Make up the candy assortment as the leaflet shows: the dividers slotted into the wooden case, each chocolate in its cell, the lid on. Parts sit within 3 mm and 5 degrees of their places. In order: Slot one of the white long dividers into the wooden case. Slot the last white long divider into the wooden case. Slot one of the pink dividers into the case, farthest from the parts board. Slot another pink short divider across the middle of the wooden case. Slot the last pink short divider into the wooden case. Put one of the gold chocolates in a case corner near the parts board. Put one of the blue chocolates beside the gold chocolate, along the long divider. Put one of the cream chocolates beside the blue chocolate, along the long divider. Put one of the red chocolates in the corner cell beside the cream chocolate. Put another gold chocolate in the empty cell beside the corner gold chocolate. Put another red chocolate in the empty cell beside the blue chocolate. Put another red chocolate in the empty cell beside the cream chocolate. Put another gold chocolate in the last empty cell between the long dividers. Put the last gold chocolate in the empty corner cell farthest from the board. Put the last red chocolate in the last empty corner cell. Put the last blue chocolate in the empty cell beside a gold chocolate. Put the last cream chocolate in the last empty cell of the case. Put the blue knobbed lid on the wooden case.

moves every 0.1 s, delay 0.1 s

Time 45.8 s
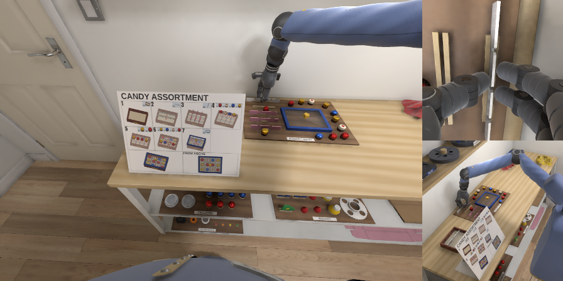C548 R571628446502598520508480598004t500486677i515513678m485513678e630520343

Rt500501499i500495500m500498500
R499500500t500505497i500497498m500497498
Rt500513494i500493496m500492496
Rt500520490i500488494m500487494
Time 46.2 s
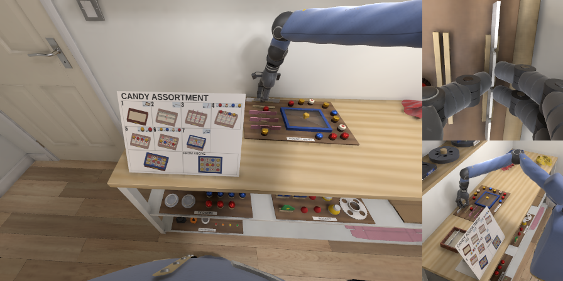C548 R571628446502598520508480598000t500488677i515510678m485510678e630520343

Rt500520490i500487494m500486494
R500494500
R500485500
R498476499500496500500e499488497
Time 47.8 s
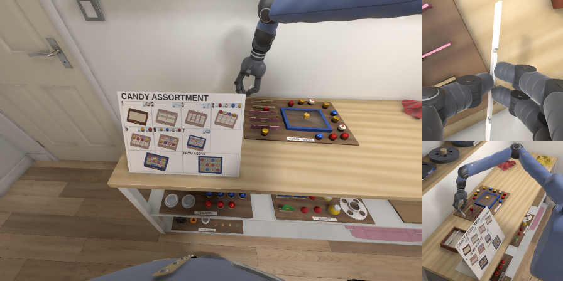C548 R540612432486599508413484547000t500490676i515510677m485510678e620503343

R465499483500467499500e472488508
R465498484500467499500e470489509
R465498484500467499500e469490509
R464499484500467499500e467489508
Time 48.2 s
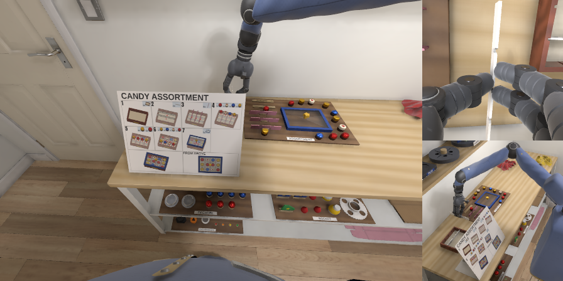C548 R525611425486599500401486499000t500490676i515510677m485510678e609497346

R464499484500467500500e465489508
R466498484500467500500
R465498484500467499500
R464499483500467499500
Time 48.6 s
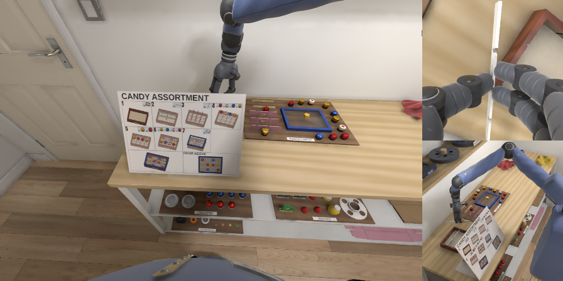C548 R510612419488599494414487451000t500490676i515510677m485510678e595492349

R464498483501467500500
R465499484501467500500e460486500
R465500483501467500500
R467502484501470500500
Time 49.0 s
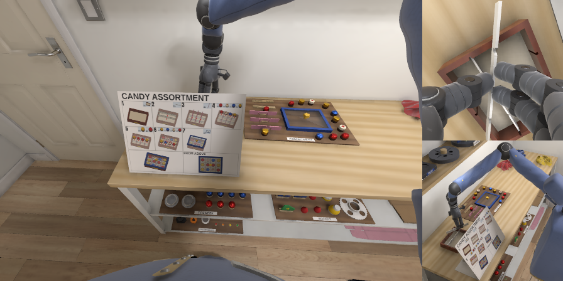C548 R495612412494599490448488415000t500490676i515510677m485510678e578485349

R474506487501474500500
R482509491501480500500
R489509495500486500500
R494508497500490500500
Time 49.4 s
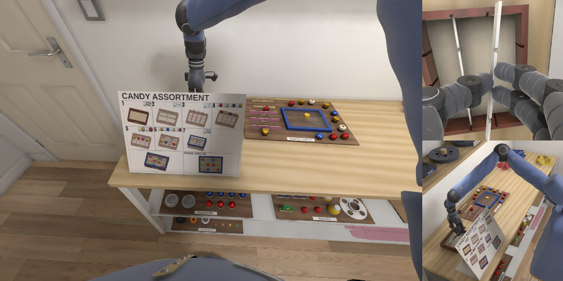C548 R484615407499599490485490402000t500490676i515510677m485510678e565482349

R497505498501494500500
R499502499501497500500
hold
hold
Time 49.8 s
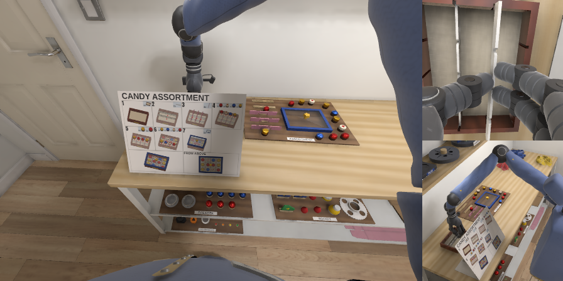C548 R483617406500600490496490401000t500490676i515510677m485510678e562482349

hold
hold
hold
R500499499
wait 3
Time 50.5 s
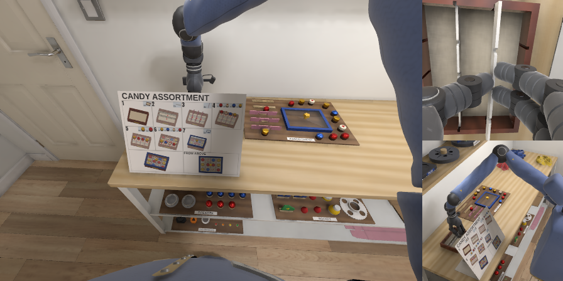C548 R483618406500600490496490401000t500490676i515510677m485510678e562482350

R499501499498499501500
R499503500496499501500
R500504500
R499503499
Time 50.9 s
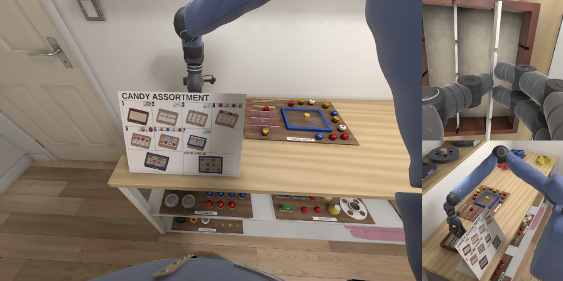C548 R483619406499599487497487401000t500490676i515510677m485510678e562484350

R499502499
R499502499
hold
R498500498t500518491m500486493
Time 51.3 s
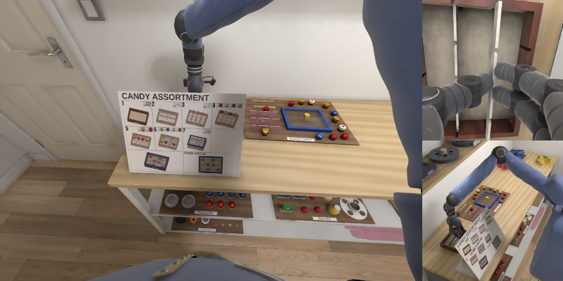C548 R483620406499599487497487401000t500490676i515510677m485510678e562485351

R499500499
R500500501
R500501500
R499501499
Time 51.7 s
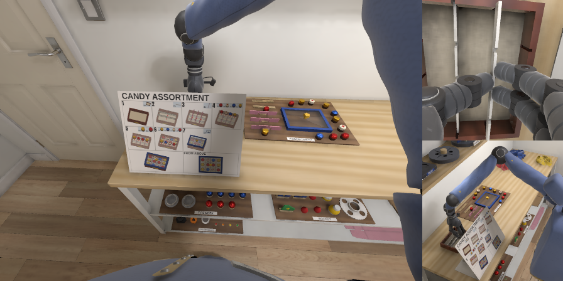C548 R483621406499599487497487401000t500490676i515510677m485509677e562485351

hold
R499499499
hold
R499499499
R499500499
R499504499502500500500
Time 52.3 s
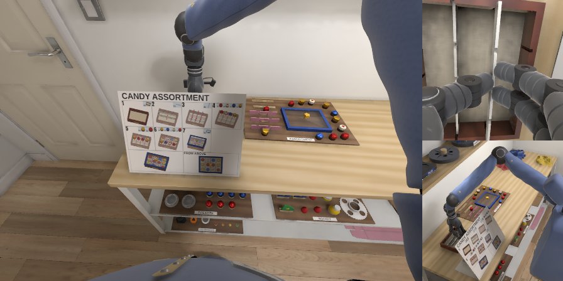C548 R483621406499599487497487401000t500490676i515510677m485509677e562486351

R499508498503500500500e500503502
R499510498
R499510499
R499509499
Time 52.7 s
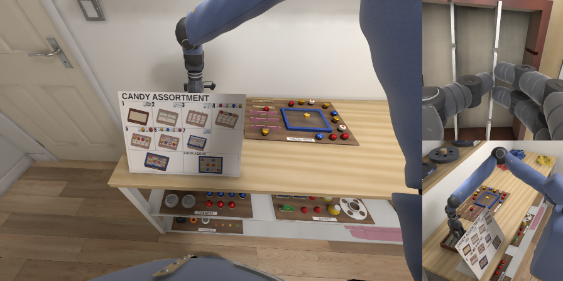C548 R483625406499599489497489401000t500490676i515510677m485509677e562487352

R499506499
R499503499
R499501499
hold
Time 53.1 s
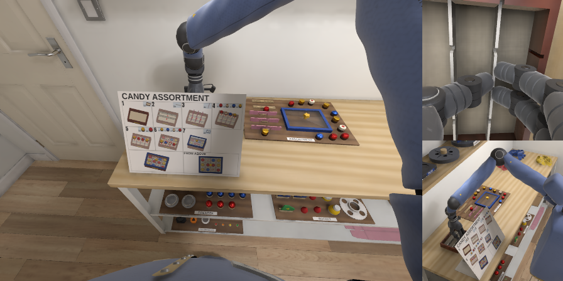C548 R483628406499599489497489401000t500490676i515510677m485509677e562489353

R499500499
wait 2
Rt500509496i500493497m500493497
Rt500499500i500499500m500499500
Rt500498500i500501500m500501500
R499498499t500498500i500503500m500503500
R499490499t500497500i500504500m500504500
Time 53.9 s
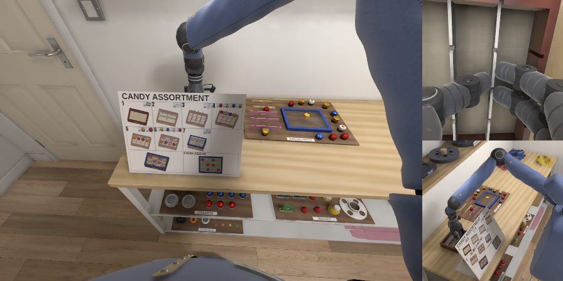C548 R483628406499599489497489401001t500488677i515511677m485511677e562489353

R500480499t500494500i500506500m500506500
R507470499i500504500m500504500
R517466499501501500500i500502501
R536471499i500501501m500501501e527480486
